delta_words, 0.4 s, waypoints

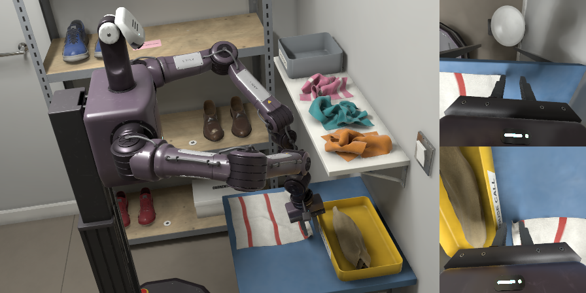R 183 1169 1189, 20 98 2, -97 20 -12, 26. L 167 1171 1429, 20 98 2, 97 -20 12, 30. Base. Camera 1207, -5 57 82, 100 9 0

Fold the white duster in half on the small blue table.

R left 1 up 18 near 3 tipright 2 open 1 L up 19 away 5 tipright 3 B500500500
